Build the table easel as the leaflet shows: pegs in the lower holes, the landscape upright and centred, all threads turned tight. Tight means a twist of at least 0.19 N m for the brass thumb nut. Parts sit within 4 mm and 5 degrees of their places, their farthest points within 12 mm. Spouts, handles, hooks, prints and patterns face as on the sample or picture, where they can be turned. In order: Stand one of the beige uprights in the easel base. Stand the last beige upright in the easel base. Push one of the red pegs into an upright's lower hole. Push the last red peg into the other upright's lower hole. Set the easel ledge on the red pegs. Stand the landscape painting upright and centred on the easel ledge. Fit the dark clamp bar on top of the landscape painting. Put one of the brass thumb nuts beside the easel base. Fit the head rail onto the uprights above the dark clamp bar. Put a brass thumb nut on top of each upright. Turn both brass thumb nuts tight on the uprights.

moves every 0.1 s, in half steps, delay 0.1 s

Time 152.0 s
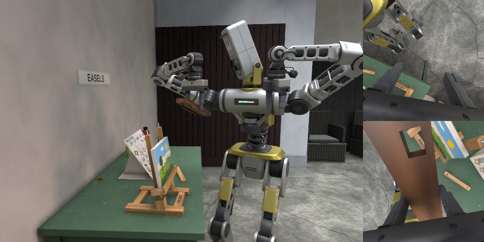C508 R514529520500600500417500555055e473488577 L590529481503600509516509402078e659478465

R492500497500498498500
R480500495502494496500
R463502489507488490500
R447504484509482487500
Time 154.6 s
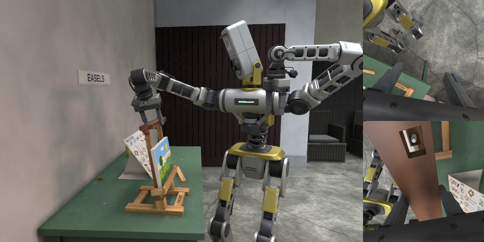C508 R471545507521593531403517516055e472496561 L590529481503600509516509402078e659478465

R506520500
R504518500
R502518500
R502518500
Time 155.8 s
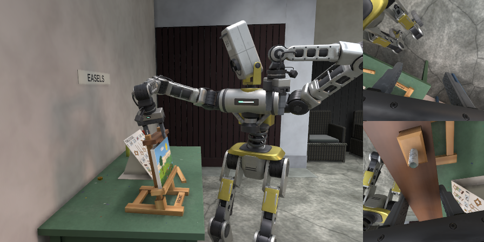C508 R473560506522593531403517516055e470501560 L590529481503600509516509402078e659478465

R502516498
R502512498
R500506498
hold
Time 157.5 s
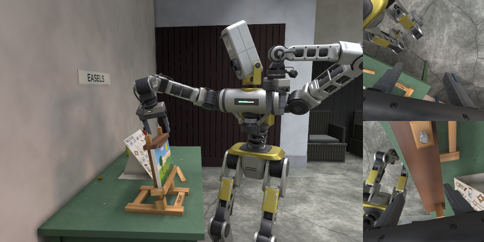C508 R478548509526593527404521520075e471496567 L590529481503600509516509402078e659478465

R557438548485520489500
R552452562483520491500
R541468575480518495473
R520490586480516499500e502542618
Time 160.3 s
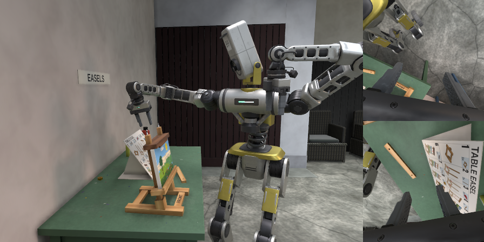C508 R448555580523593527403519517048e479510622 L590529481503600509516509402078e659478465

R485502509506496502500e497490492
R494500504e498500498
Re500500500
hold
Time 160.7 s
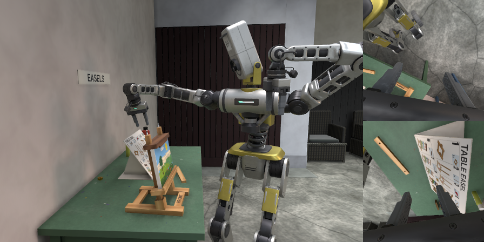C508 R445556582521593531403517516048e478509622 L590528481503600509516509402078e659478465

hold
hold
B501500506
B503500518
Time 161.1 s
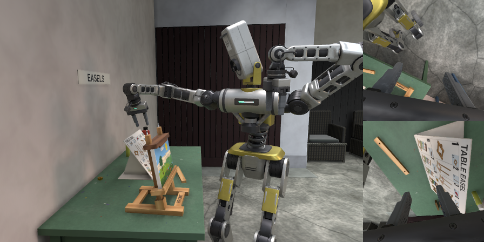C508 R445556582521593531403517515048e478509621 L590529481503600509516509402078e660479465

B506500534
R500500496 B508500548
R500500496500498500500 B510501559
L502500500 B511501566
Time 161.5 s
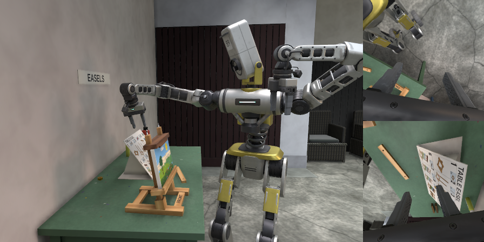C508 R442556562518593533402517504048e469509602 L597529479502600509528509404078e670479472

B512501569
B511501568
L500500500 B510501563
B509500554
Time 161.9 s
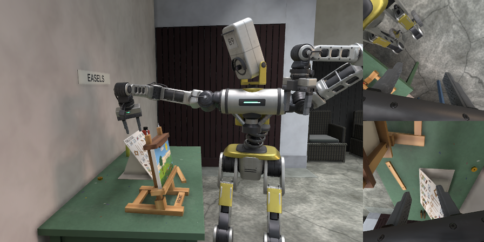C508 R444556523509593537403517481048e461510571 L614529477499600509549509413078e685479486

B507500542
B505500528
R499500502 B502500512
R498500504 L498500499
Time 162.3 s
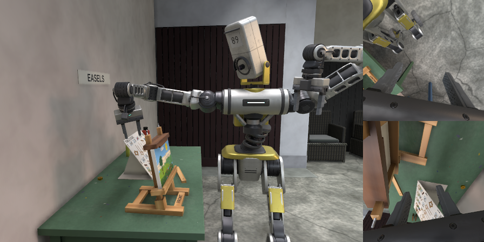C508 R447556507506593537406517472048e459509557 L620529478498600509556509418078e690479492

hold
hold
hold
hold
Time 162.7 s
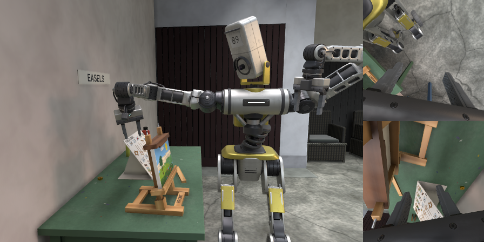C508 R446556508506593537406517472048e459509558 L620529478499600509556509418078e690479492

hold
R495510504501498503500
R488522509501496507500e505478507
R474540518502492513500e509466512
R464558528504486518500e510466510
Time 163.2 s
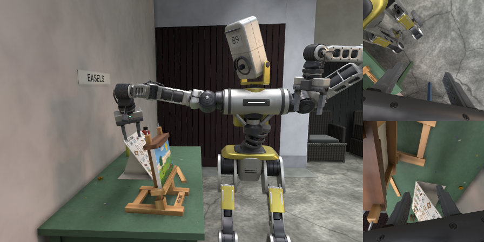C508 R444559509502593538406514470048e460505559 L620529478499600509556509418078e690478492

R453572536506484522500
R445580541507482524500
R442582543510480524500
R441578545511480525500
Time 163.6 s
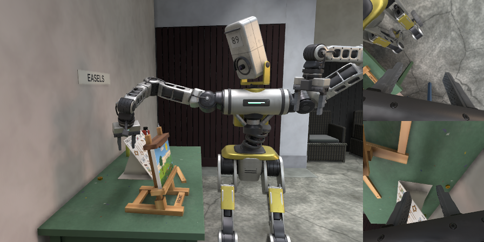C508 R434575518481589541409500459048e461502560 L620529478499600509556509418078e690479492

R437574547514482524500
R435570551516484520500
R434566557518484517500
R434562562519484515500
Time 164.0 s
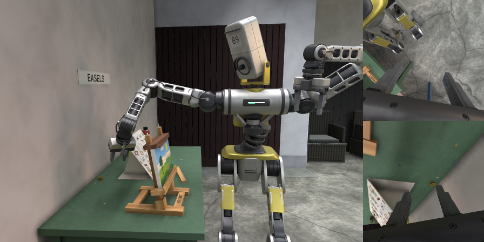C508 R420591529462579547416492446048e460506557 L620529478498600509556509418078e690479492

R436556565518488512500
R437554568516490509500
R438552571515490506500
R440552574514492503500
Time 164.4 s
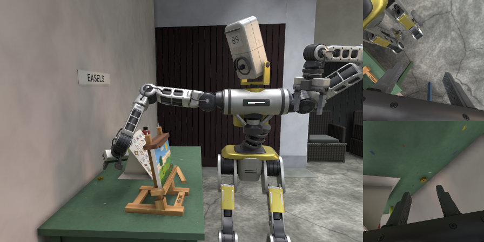C508 R405604543451569553422493438048e458514556 L620529478498600509556509418078e690479492

R445552575511492501500
R449552575507492499500
R455546569505494498500
R461540558505496498500
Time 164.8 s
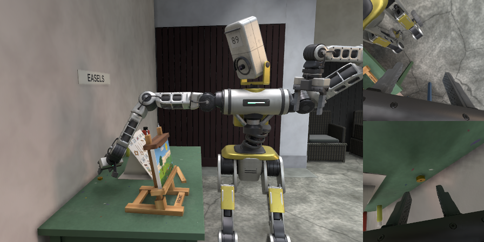C508 R394615560448565555426498433048e458524555 L620529478498600509556509418078e690479492

R473528540
R485518523500498500500
R492506510
hold
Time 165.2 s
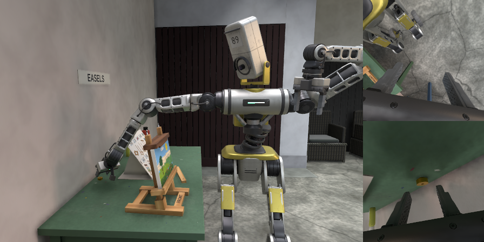C508 R388621568447564555428500431048e458529555 L620529478498600509556509418078e690479492

R500500500
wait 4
R501502503
hold
R500500500
hold
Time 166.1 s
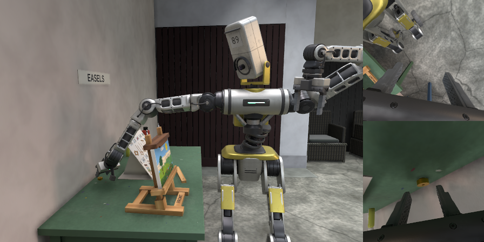C508 R388621568447564555428500431048e458529555 L620529478499600509556509418078e690479492

hold
R496504503
R493508508
R488516514
R483522518
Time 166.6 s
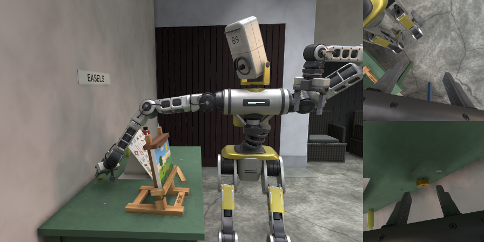C508 R387623570447564555428500431048e459532555 L620529478499600509556509418078e690479492

R481524517
R482520515
R490514510
R495508504500500500460
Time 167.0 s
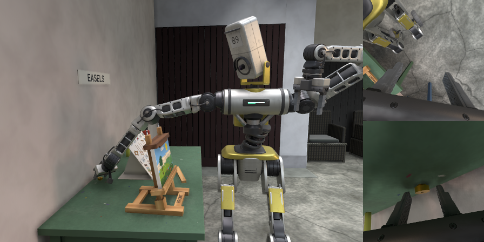C508 R383627573447564556428500431048e460539555 L620529478499600509556509418078e690479492

R497502501500500500460
R500500500500500500461
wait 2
R500498500
R500494500
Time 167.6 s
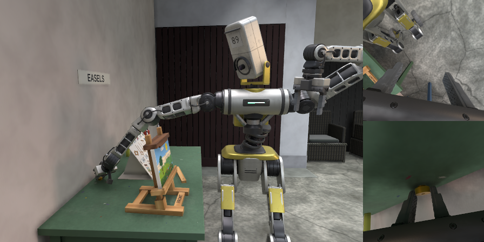C508 R383627573447564556428500431027e460540555 L620529478499600509556509418078e690479492

R501482498
R503466495
R508448482500502500500
R515436469499504502500
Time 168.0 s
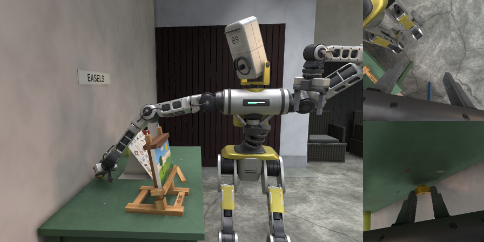C508 R384622572447564556428500431027e459531555 L620529478499600509556509418078e690479492

R525428455495504504500
R534424443495504504500
R539422437495506504500
R542424436494506503500
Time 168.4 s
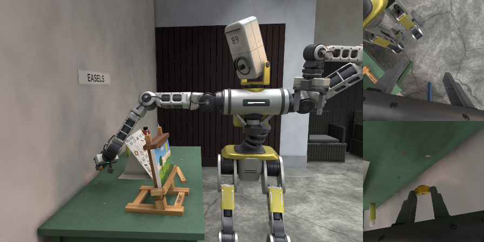C508 R391604560447564555425495434027e458513555 L620529478499600509556509418078e690479492

R545426436493506505500
R548428438493506505500
R553430438493504505500
R556432440491504504500
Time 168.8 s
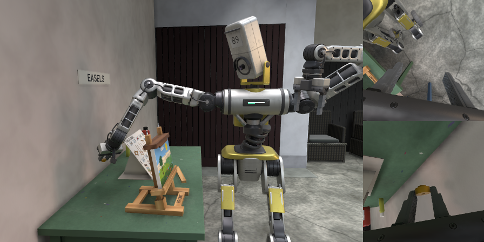C508 R400590548446565554423489437027e461500556 L620529478499600509556509418078e690479492

R561434440491504504500
R564436442491504504500
R568438444488504505500
R570440445486504504500
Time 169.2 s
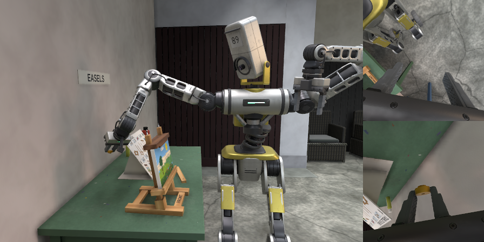C508 R414576535445567550422482439027e465490558 L620529478499600509556509418078e690479492

R574442445487504502500
R578446447487504502500
R579448448486504501500
R583452450484506500500
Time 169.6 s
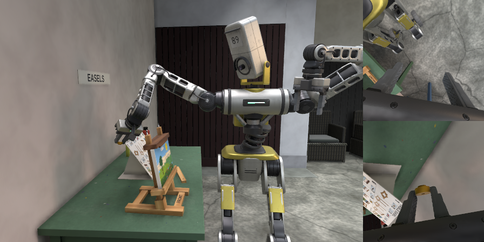C508 R430563523445570545422474444027e468486559 L620529478499600509556509418078e690479492

R586454452484506500500
R588456453482506499500e504490489
R590460454483506497500e508478477
R593464456481506496500e517464470
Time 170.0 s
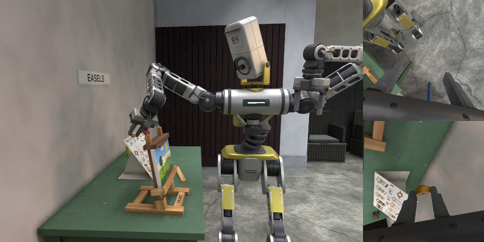C508 R449553513446575538420467450027e469483557 L620529478499600509556508418078e690479492

R597468458480508496500e525456468
R599470459481508494500e524462465
R601474458480510491500e519472465
R603478459479510488500e518476464
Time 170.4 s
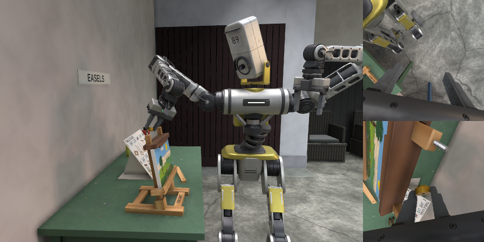C508 R470546504449581530417463459027e474474549 L620529478499600509556509418078e690479492

R603480459477512487500e519478462
R605482460478514486500e523476463
R609486460477516483500e520484461
R609490460477518480500e508496456
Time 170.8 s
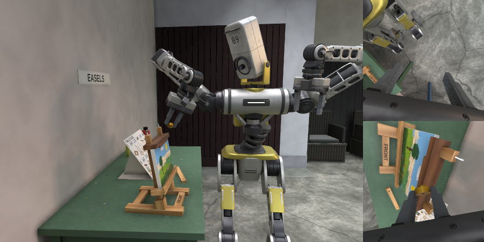C508 R493541496458589521411464473027e479469541 L620529478499600509556508418078e690479492

R609494460477522476500e500504454
R609498460478524474500e499512449
R606500461478526469500e499514456
R599502461479528468500e498514462
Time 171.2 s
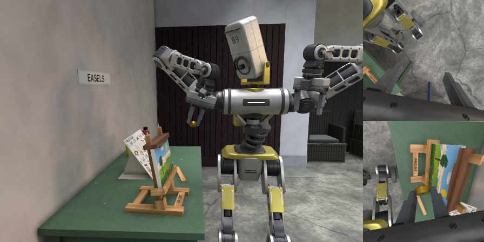C508 R516541488475596511403476493027e480470530 L620529478499600509556509418078e690479492

R583502466483526470500e495516468
R567504471487522474500e497512477
R547502478491516479500
R528500486493510487500
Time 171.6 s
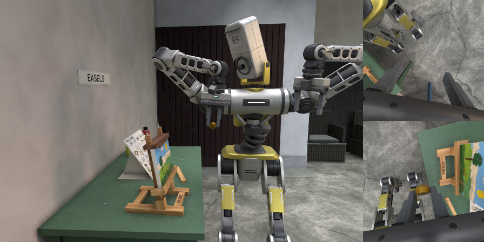C508 R533542482495600502401495511027e480472525 L620529478499600509556509418078e690479492

R513500493497506494500
hold
hold
B499500500
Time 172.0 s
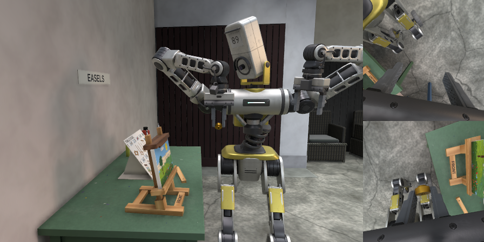C508 R535542480500600501401500515027e481472525 L620529478499600509556509418078e690479492

B492500501
B479500502
B465500503
B453500504
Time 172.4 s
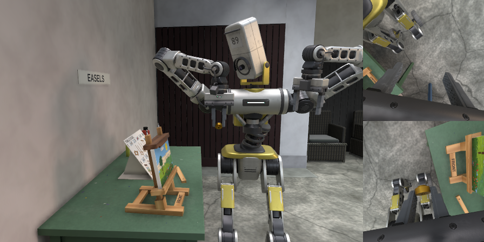C508 R537542488500600501401500515027e482472532 L621529486499600510557509418078e691479501

R501498503 B445500505
B441500506
B441499506
B446499505
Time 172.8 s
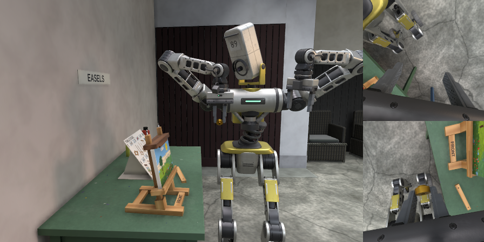C508 R542541512500600500401500513027e486472555 L626529512498600509558509419078e696479527

B454500504
B466500503
B480500502
B493500499
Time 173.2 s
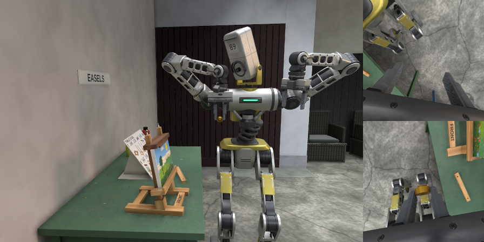C508 R544541528500600500401500512027e488472570 L629528528498600509559508420078e698479544

B501500490
B503500475
B502500460
L497500501 B501500448
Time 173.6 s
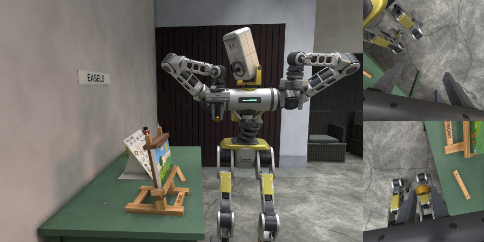C508 R539542531500600501402500519027e486472577 L623529525499600509553509416078e694479537

R499500502 B502500439
B502500432
B502500429
R499498502 B502500431
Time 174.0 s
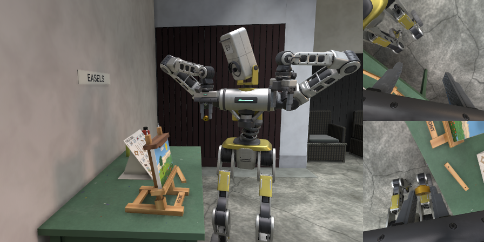C508 R526542542500600501408500538027e484472599 L608529520501600510535509407078e679479517

B503500436
R500500500 B503500443
B502500454
B501499468
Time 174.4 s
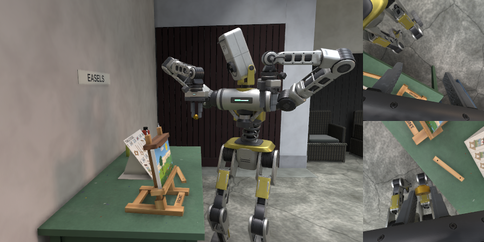C508 R517542555500600500416500555027e485472617 L592529518503600509517509402078e663479503

B500499483
R500500498 L502500500
hold
R502498498
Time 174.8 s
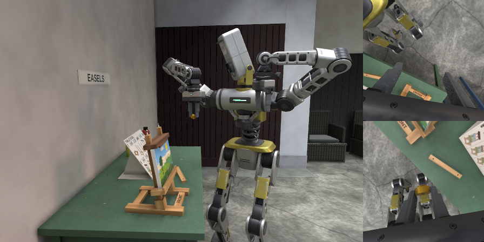C508 R516542557500600501417500556027e485472620 L591529518503600509515509402078e660479501

hold
R500500500
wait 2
E505509
E520532
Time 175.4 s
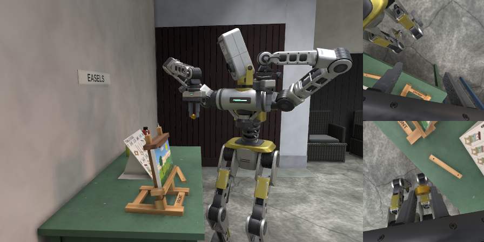C508 R516542557500600501417500556027e486472620 L591529518503600509516509402078e660479501

E540565
E559596
E568612
E567610
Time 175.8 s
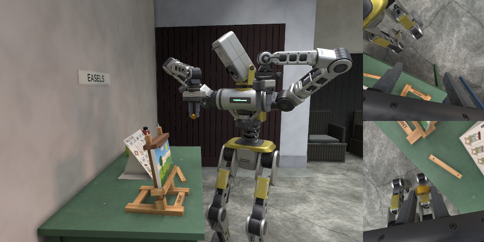C508 R516542557500600501417500556027e486472620 L591529518503600509516509402078e660479501

E554588
E533554
hold
hold
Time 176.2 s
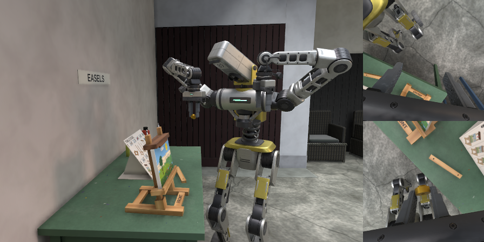C508 R516542557500600501417500556027e486472620 L591529518503600509516509402078e660479501

hold
hold
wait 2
R491504504497494501500
R479512510495488502500
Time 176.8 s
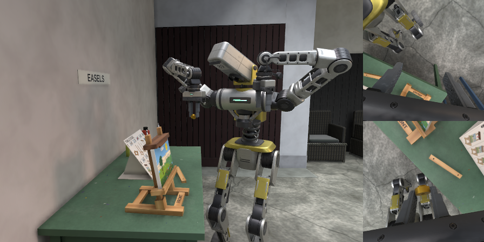C508 R516542557500600500417500556027e485473621 L591529518503600509516509402078e660479501

R460524518492476503500
R441534524488462505500
R426544527486450506500
R420550529482444509500
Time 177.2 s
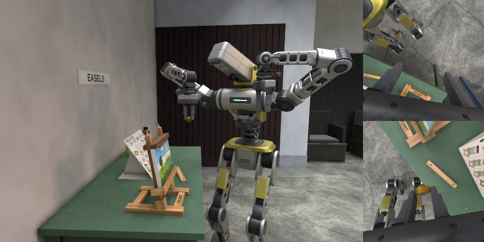C508 R505548561498600492406501535027e478485633 L591529518503600509516509402078e660479501

R422554530482438513500
R427554526483436516500
R434552520482434518500
R440552517484434519500
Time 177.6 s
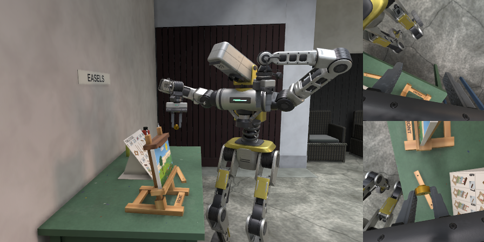C508 R489560567497597477401494489027e475512651 L591529518503600509516509402078e660479501

R450552510485434521500
R457550505486434524500e528592537
R465548502485434526500e534576535
R474548498484434528500e534562526
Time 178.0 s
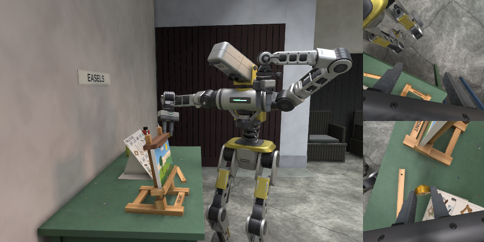C508 R479571569496593464420476445027e482534660 L591529518503600509516509402078e660479501

R481548493485434530500
R489548490486434531500
R498546486485434533500
R505546482485436535500
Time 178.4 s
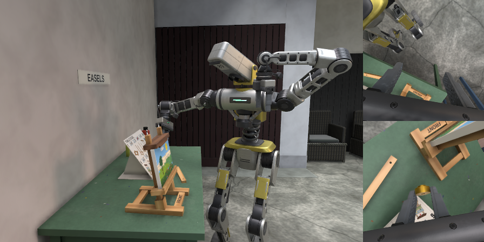C508 R475582567498588452463455419027e487543665 L591529518503600509516509402078e660479501

R513546480485436537500
R522548475486438540500
R528548472485440542500
R533546470485440542500
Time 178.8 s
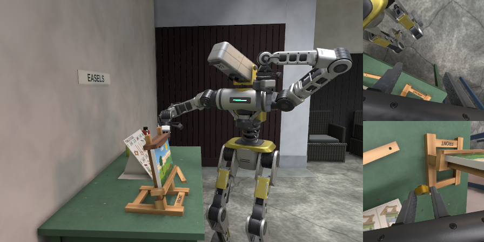C508 R479592562499581442518443420027e488544665 L591529518503600509516509402078e660479501

R541546467486440545500
R548548466485442546500
R554550465486446549500e509554482
R560550461485448551500e527582482
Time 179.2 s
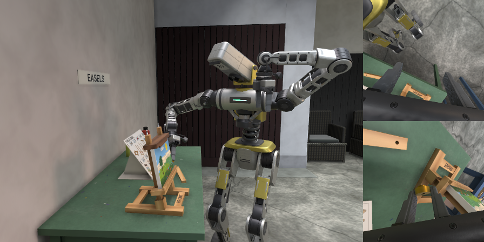C508 R488603555500574433568451445027e487548661 L591529518503600509516509402078e660479501

R569550457487448552500e538590479
R573550458489450553500e541584476
R568546463489458548500
R561540468490466542500
